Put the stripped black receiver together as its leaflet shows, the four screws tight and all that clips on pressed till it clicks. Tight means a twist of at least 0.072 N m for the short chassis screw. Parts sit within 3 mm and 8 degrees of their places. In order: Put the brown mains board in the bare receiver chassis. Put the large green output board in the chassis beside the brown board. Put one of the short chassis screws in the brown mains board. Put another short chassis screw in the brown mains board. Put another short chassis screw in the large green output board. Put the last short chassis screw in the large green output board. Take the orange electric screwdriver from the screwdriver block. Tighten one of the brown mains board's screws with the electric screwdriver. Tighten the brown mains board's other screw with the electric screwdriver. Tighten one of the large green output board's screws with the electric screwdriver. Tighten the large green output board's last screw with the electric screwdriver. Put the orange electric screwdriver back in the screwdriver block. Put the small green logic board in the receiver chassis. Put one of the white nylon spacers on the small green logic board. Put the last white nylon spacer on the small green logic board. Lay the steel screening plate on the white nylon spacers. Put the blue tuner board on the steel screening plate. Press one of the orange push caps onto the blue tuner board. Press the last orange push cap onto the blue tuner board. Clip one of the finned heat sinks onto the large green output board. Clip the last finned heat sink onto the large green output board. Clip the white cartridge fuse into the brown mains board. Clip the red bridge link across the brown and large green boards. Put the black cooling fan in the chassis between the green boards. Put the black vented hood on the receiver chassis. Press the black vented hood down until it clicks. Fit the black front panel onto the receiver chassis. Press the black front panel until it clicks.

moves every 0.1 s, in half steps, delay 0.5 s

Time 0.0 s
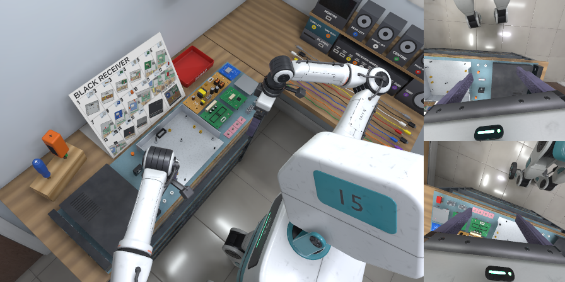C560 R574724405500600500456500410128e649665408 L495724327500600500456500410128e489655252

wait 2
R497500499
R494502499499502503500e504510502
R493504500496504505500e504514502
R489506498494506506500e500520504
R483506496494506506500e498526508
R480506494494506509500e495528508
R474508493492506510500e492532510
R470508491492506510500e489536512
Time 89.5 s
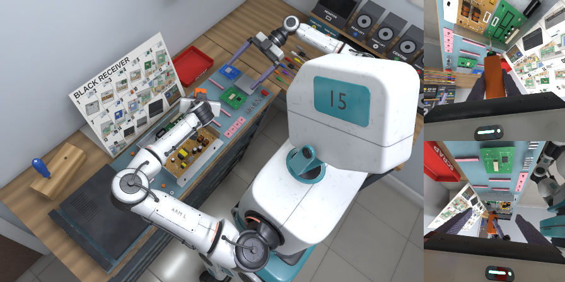C560 R560726455437557447564500423128e663687446 L522729426502570572400500503042e479674315

L412516478
L432538482500502500500
L463542490
L488534496
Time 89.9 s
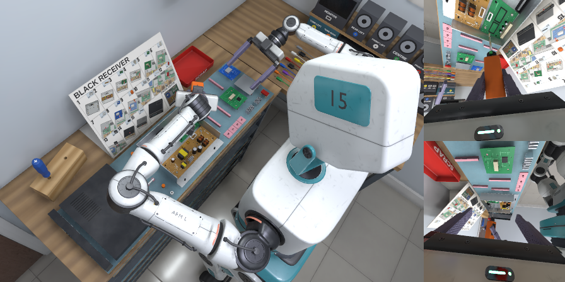C560 R560726455437557447564500423128e663687446 L517718424503570571400500504042e478668310

L499518498
hold
hold
L500506500
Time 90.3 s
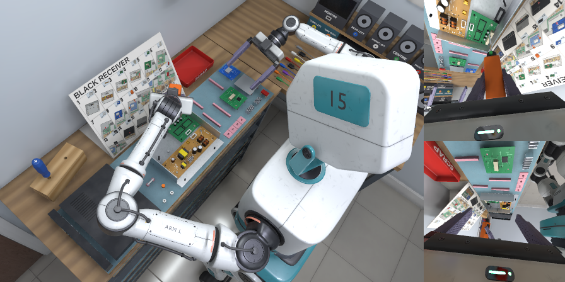C560 R560726455437557447564500423128e663687446 L498721420505570571400500507042e474673299

L501514502
L501514502
L502508499e501494502
L502506499e501494502
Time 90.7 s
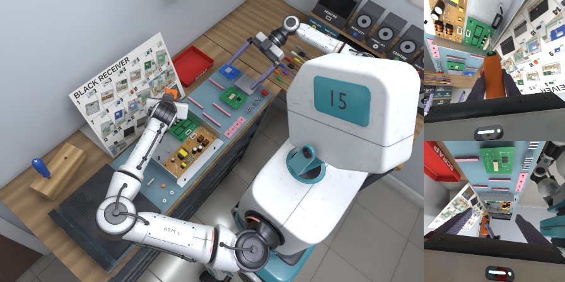C560 R560726455437557447564500423128e663687446 L497726419505570571400500506042e474676299

L500508500
L499512498
L499516498
L500518500
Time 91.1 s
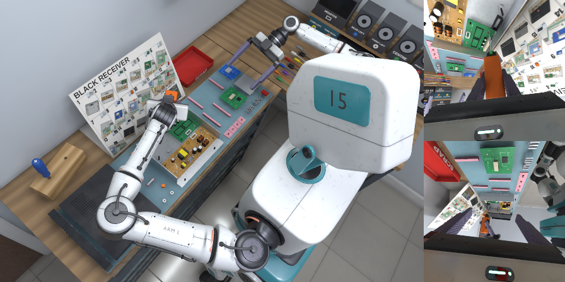C560 R560726455437557447564500423128e663687446 L497729420505570571400500506042e474677299

hold
hold
hold
hold
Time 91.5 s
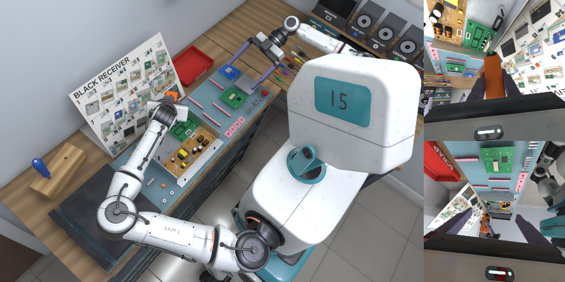C560 R560726455437557448564501423128e663687446 L497729419505570572400500507042e474677299

hold
L499518498
hold
hold
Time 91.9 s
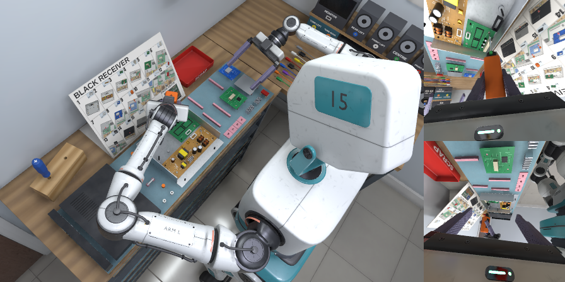C560 R560726455437557448564501423128e663687446 L497729419504570571400500506042e474677299

L498520501
hold
hold
hold
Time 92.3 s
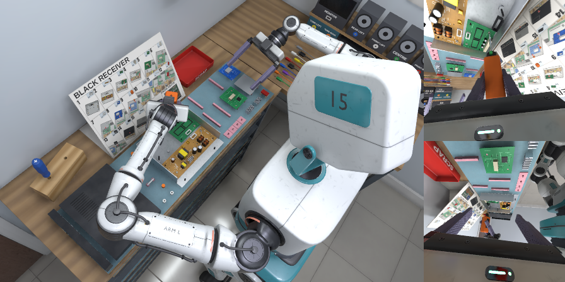C560 R560726455437557448564501423128e663687446 L497729419504570572400500506042e474677299

hold
hold
hold
hold
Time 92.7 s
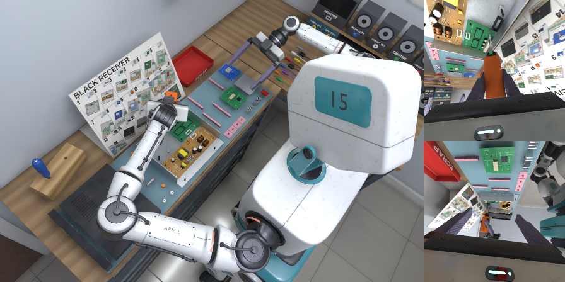C560 R560726455437557448564501423128e663687446 L497730419505570571400500507042e474677299

L500518500
hold
hold
L500518500
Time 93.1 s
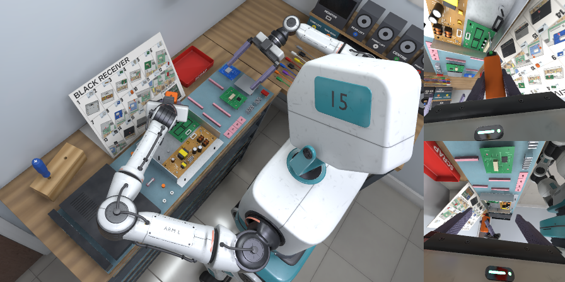C560 R560726455437557448564501423128e663687446 L497730419505570571400500507042e474677299

hold
hold
hold
hold
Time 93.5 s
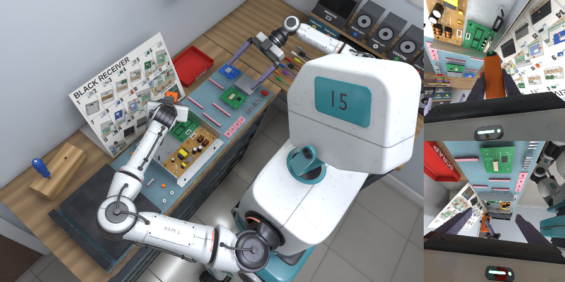C560 R560726455437557448564501423128e663687446 L497730419504570571400500506042e474677299

L499516498
hold
hold
hold
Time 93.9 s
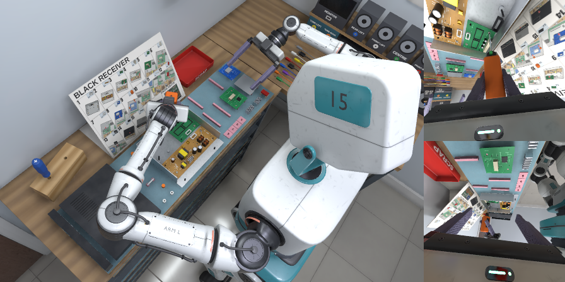C560 R560726455437557448564501423128e663687446 L497730419504570571400500506042e474677299

hold
hold
hold
hold
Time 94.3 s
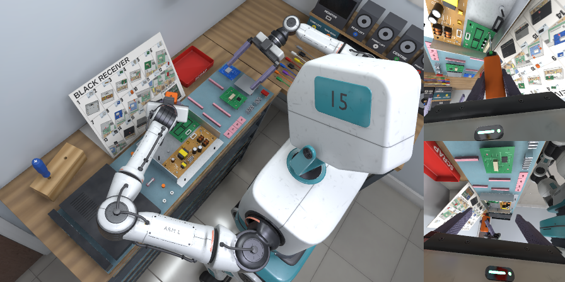C560 R560726455437557448564501423128e663687446 L497730419504570572400500506042e474677299

hold
hold
L500508500498504501500
L500502500498500501500
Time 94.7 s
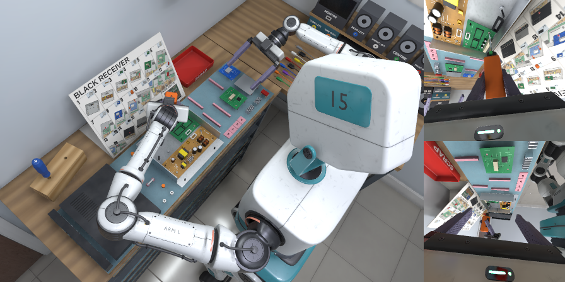C560 R560726455437557448564501423128e663687446 L497730419503570572400500505042e474677299

L499500498498492501500
L497498499500486500500
L497494499500488500500
L499492498
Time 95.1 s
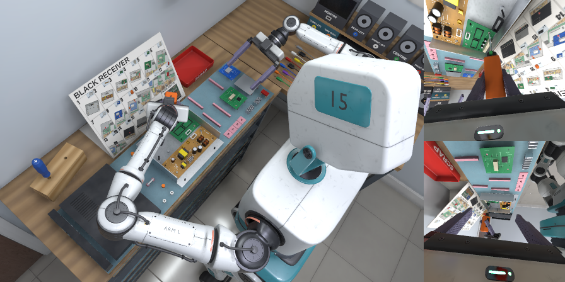C560 R560726455437557448564501423128e663687446 L497730419503570572400500504042e474677299

L500492500498498501500
hold
hold
hold
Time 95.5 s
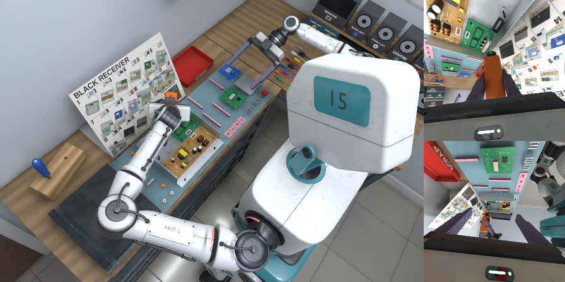C560 R560726455437557447564500423128e663687446 L496730419498570572400500497042e474677300

R500514500510496489460 L501478497
R500528504520494475460 L498454497
R500542507531490463460e461486518 L481434486500492500500e502486496
R502554511542486454500 L462430470502484499500e501462468
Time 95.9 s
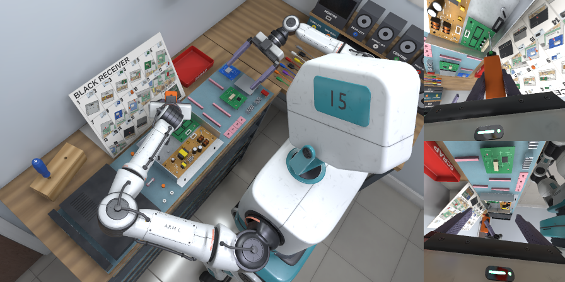C560 R560726455437557447564500423128e663687446 L496729420497570571400500496042e474676301

R503560512550484449500 L434452445502472499500e499458443
R504564517553484449460 L412474426500462500500
R503568519554486454460 L405492418500458500500
R502568518550488459460 L402498418500458500500
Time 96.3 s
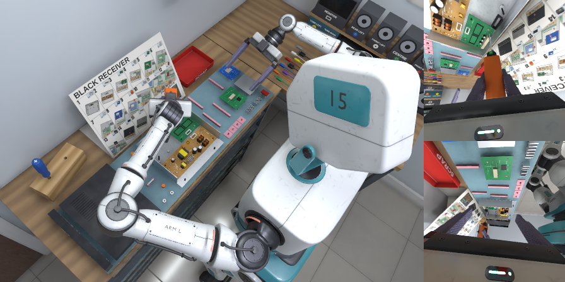C560 R560730455447570452567500426128e661686447 L496723419496570571400499495042e474674300

R501558513533492474460 L402500418500458500500e503502441
R502544506516496488465 L404500417500456500500e505498445
R503524501 L406498415498456501500e505502449
R500508500502498499500 L405498414498458501500e506506458
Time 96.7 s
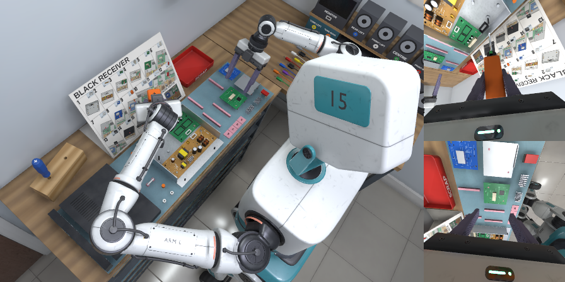C560 R561744459483596479575500434088e647683452 L480714406480570569404500472042e474668289

R500500500 L405500414500458500500e507506460
L406500415500456500500e506506465
L403498422500458500500e505504478
L397498435498460501500e501500494
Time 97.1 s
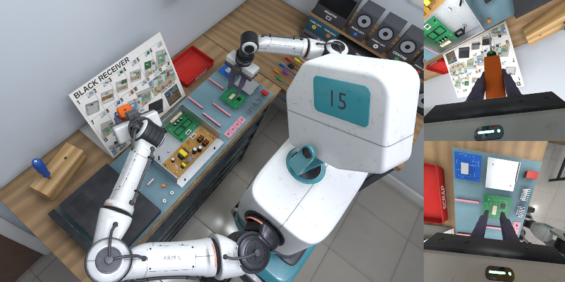C560 R561755461500600500579500438028e636683454 L458714387459570559418500442042e474669275

L392500469498468501500
L391498508501478502500
L403500541
L418500557
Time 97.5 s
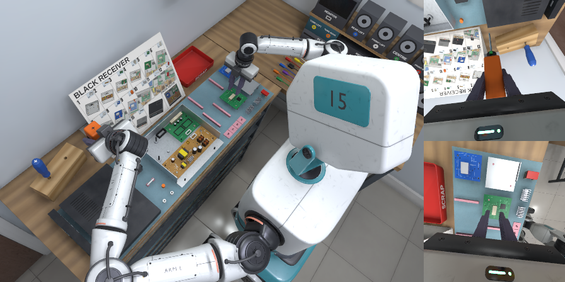C560 R561755461500600500579500439028e635684454 L437714368442570542441500419042e476671266

L445508547e494500561
L472516530
L490508514
hold
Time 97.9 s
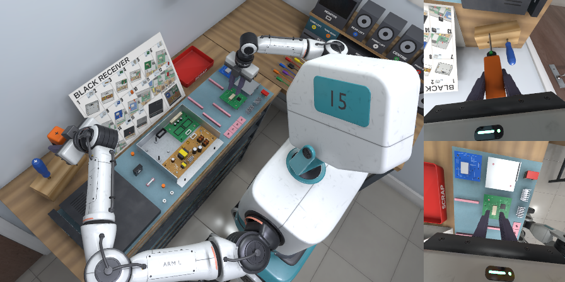C560 R561755461500600500579500439028e636684454 L413714364435570529460500408042e475671270

L502498503500500500500
hold
hold
hold
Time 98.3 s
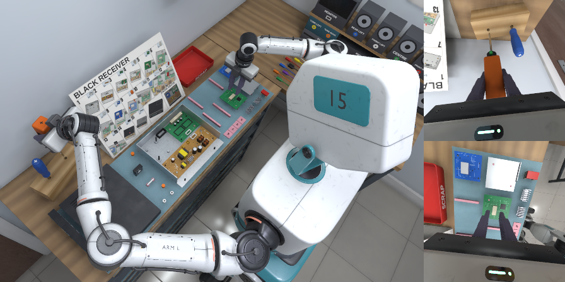C560 R561755461500600500579500439028e636684454 L402717372434570529460500408042e473672282

hold
L504508500
L504518500
L502522499
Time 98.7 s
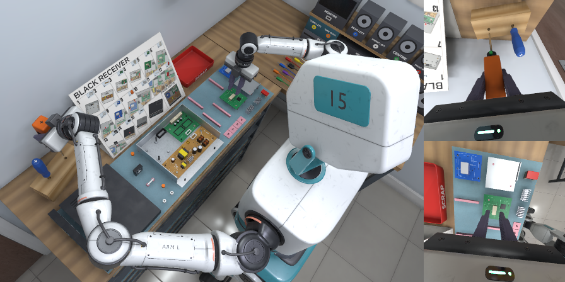C560 R561755461500600500579500439028e636684454 L402717373434570529460500408042e473672283

L502520499
L502520499
L502526499
L500538500
L500544500
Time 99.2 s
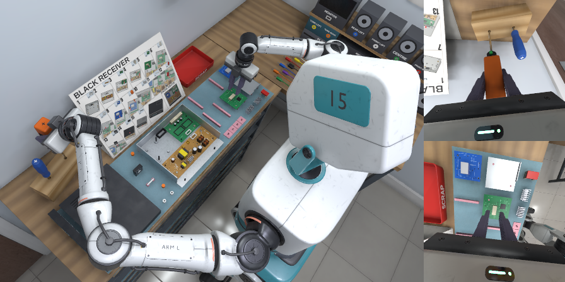C560 R561755461500600500579500439028e636684454 L403720373434570529460500408042e473673283

L503544501
L503538501e499508503
L502528499
L500514500
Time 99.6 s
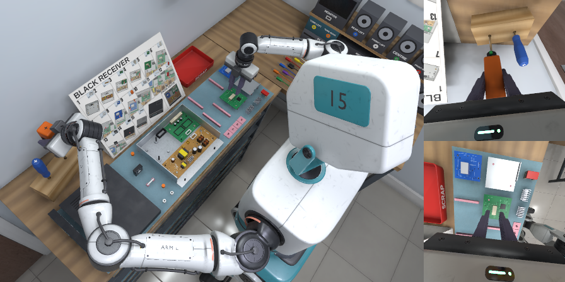C560 R561755461500600500579500439028e636684454 L403726373434570529460500408042e473675282

L502506499
hold
hold
hold
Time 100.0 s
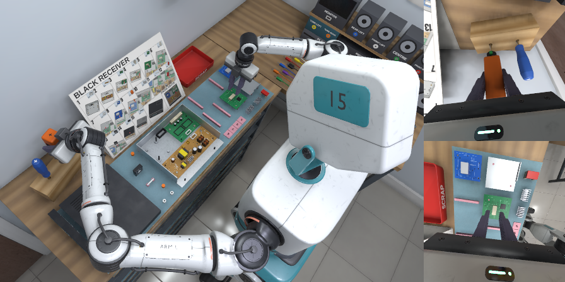C560 R561756461500600500579500439028e636684454 L403736373434570529460500408042e472679283

L500500500500500500524
hold
hold
hold
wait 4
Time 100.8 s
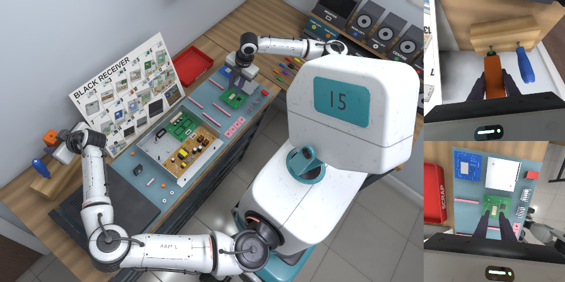C560 R561755461500600500579500439028e636684454 L403737373434569529460500408042e472679283

L514494489
L532488475
L545482462499500498500
L556484455497500495500
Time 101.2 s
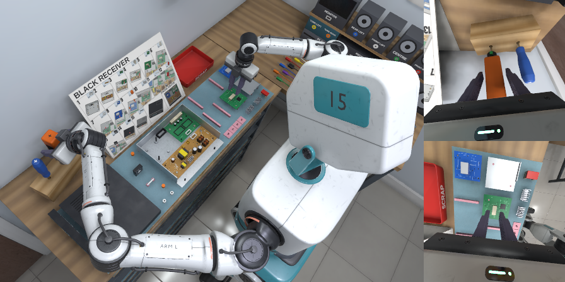C560 R561755461500600500579500439028e636684454 L403737373434569529460500408066e472679283

L567490448493500485500
L575500443490500478500e510484453
L578510441486500471500e510484460
L578516443486500466500e508492469
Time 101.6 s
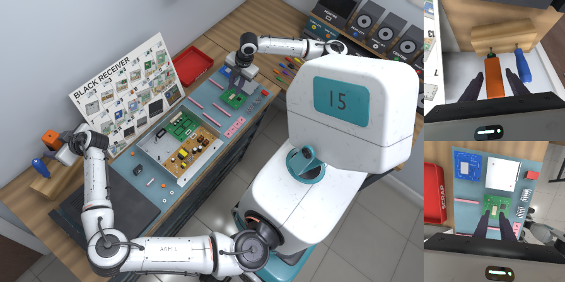C560 R561755461500600500579500439028e636684454 L406735370434569529460500408066e473679279

L560514457487500473500e506494480
L538510471491500482500
L519504485
L507500496498498497500
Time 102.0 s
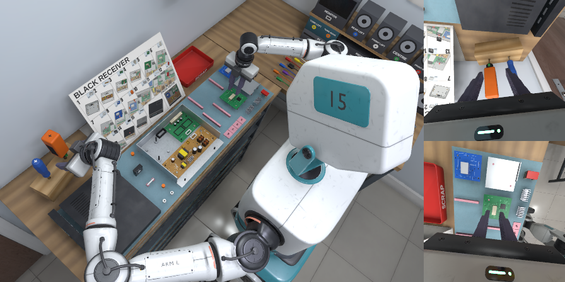C560 R561755461500600500579500439028e636684454 L421733359441576526460500408066e474676268

hold
hold
R500514500
R500530500
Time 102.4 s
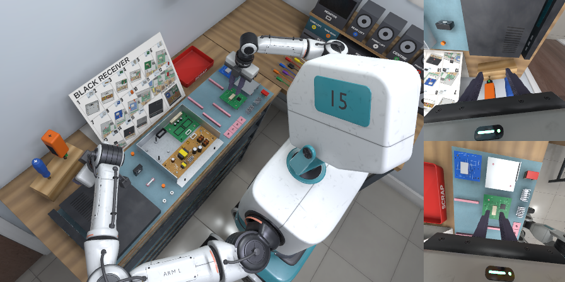C560 R561756461500600500579500439028e636684454 L434736349456588519460500409066e476675262

R500542500
R500544500
R500536500
R500524500
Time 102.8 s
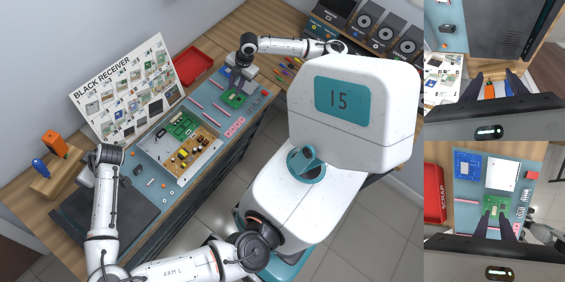C560 R561755461500600500579500439028e636684454 L434736349457589518460500408066e476675262

R501512502
hold
hold
R500498500500500500472
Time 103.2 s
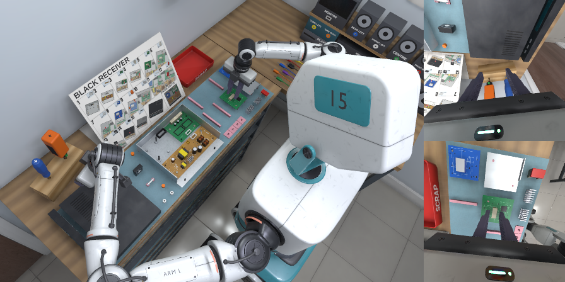C560 R561764461500600500579500439028e635687454 L434736349457589518460500408066e476675262

hold
hold
hold
hold
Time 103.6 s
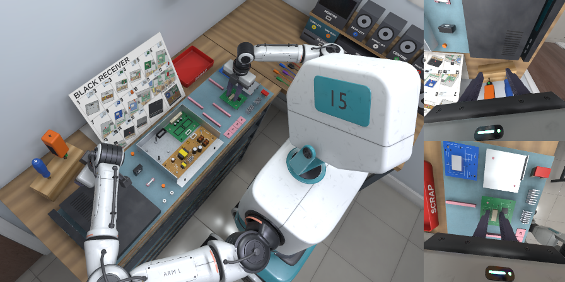C560 R561767461500600500579500439028e635688454 L434736349457589518460500408066e476675262

hold
hold
hold
R500480500e503486501
R499454498e503478501
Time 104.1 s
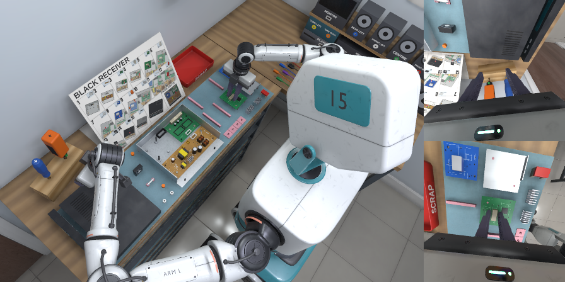C560 R561767461500600500579500439014e635688454 L434736349457589518460500408066e476675262

R493426493e500476500
R482414483e488470500
R454432458
R428460435
R416484423
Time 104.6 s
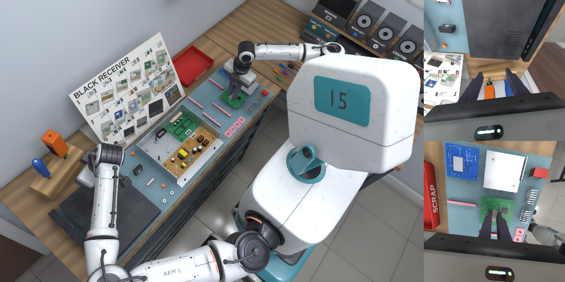C560 R561764461500600500579500439013e635687454 L434736349457589518460500408066e476675262

R414494422e414492491
R415500419e409492484 L500500500
R413500420e408498478
R413500420e408498471
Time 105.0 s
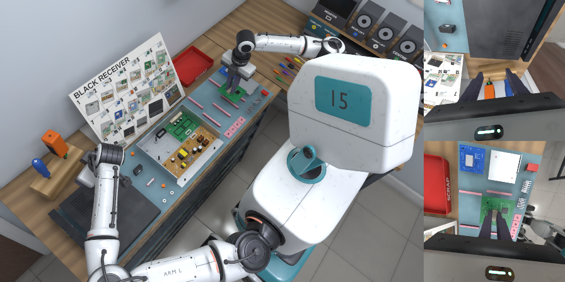C560 R554748454500600500579500439013e631681454 L435736349457589518460499408066e476675262

R414500422e411498464
R414500422e410498455
R414500422e412496447
R414500422
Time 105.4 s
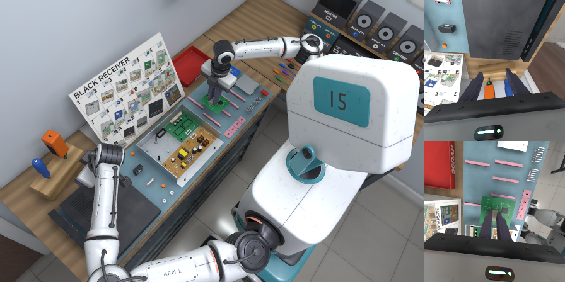C560 R535747436501600500579499439013e611679452 L434736349457589518460499408066e476675262

R415498419
R415502419
R414504422
R420516427
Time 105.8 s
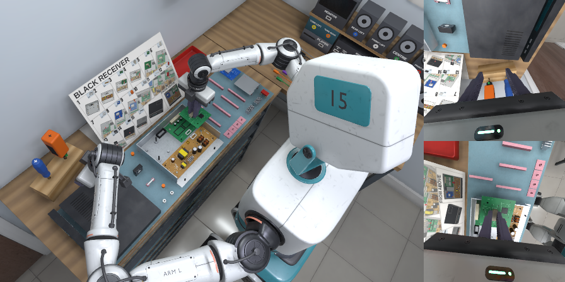C560 R516747419501600500579499439013e589679443 L434736349457589518460499408066e476675262

R432528439
R456534461
R478534483e488512470
R492522498
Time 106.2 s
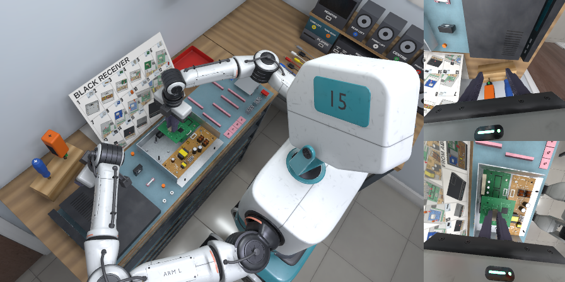C560 R497747401501600500579499439013e570679427 L434736349457589518460499408066e476675262

hold
hold
hold
R500500500
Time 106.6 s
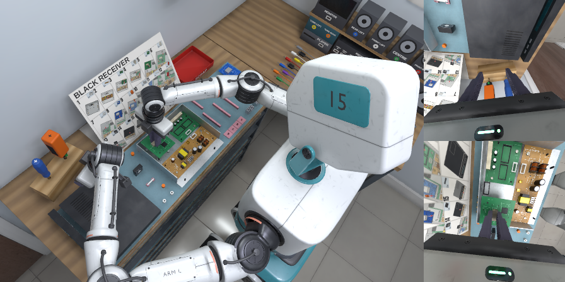C560 R485753389501600500579499439013e557684408 L434736349457589518460500408066e476675262

hold
R500502500
R500510500
R500518500
R500516500
R501514502
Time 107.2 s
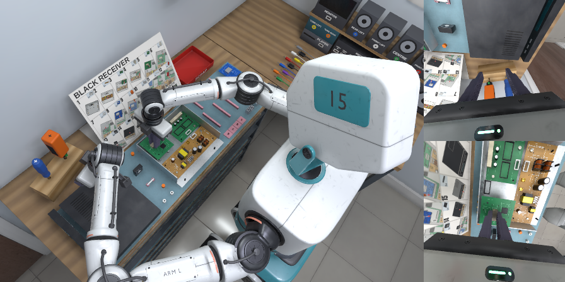C560 R484755389500600500579500439013e557684407 L434736349457589518460500408066e476675262

R501514502
R500518500
R500524500
R500528500
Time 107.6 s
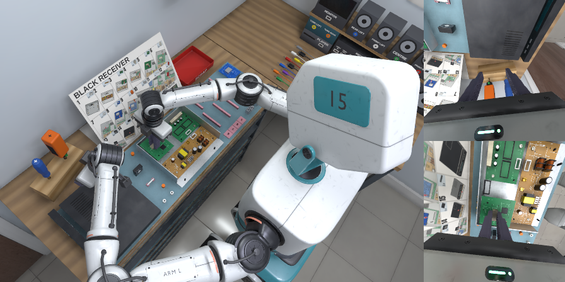C560 R484758389501600500579500439013e557685407 L434736349457589518460500408066e476675262

R500526500
R500520500
R500512500
hold
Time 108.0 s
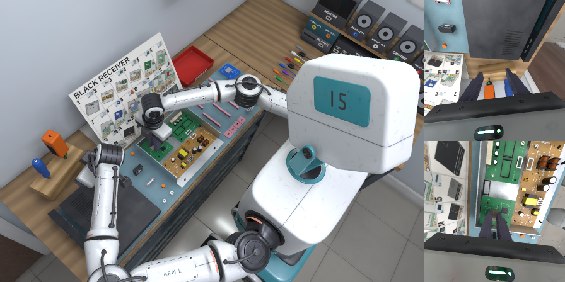C560 R484761389500600500579500439013e557687407 L434736349457589518460500408066e476675262

hold
R500504500500500500511
hold
hold
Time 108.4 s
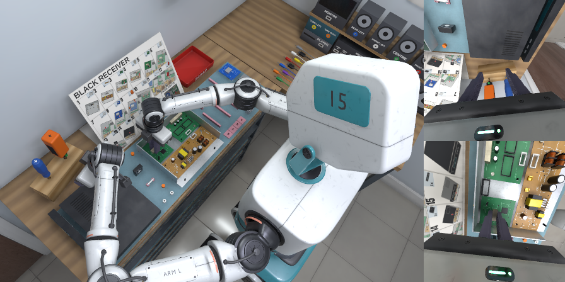C560 R484766389500600500579500439013e557691406 L434736349457589518460500408066e476675262

hold
hold
hold
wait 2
R498480501 L523504502498516494460
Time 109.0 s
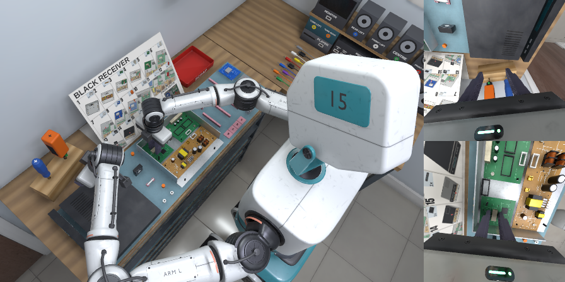C560 R484767389501600500579500439024e557691406 L434736349457589518460500408066e476675262

R501458502 L549510502496532490460
R509432506501504502500 L578514503492548488460
R520418516500510500500e515450535 L602518504488564484500e505504490
R543430537498520501500e538454566 L614520501483572485471e504496491
R567452557498530501500e559466593 L618520498481574486500
R582470569497536502500 L619520497480574487500
R586482571496538500500 L618520496477574491500
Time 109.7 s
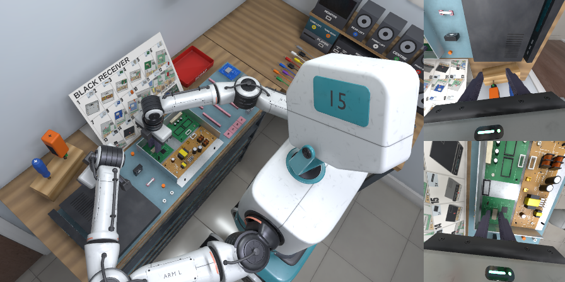C560 R484762389501600500579500439024e557689407 L440737349463590522450500414066e477676260

R586486571497540499500 L615522495477574493500
R586488571497540499500 L611524496476572496500
R587488573498538501500e594490561 L606530494477570501500e485490573
R585488574498538501500e595488553 L594538495481564503500e489494576
